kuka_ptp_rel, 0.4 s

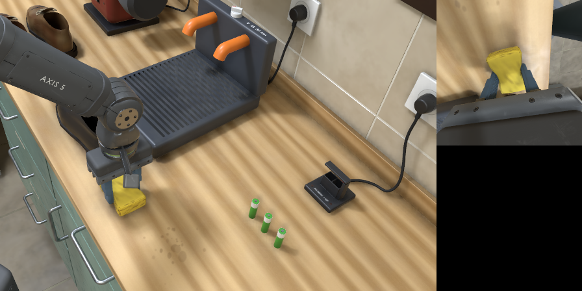R joints 45 18 118 0 45 89, 273 -254 19, 0 0 -100, -72 69 0, 47. Camera -277 -470 753, 70 5 -71, 17 -98 10

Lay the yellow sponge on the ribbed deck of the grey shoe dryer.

PTP_REL {A1 -2.02, A2 0.05, A3 -0.10, A4 0.01, A5 0.06, A6 2.01}
GRIP(45.8)
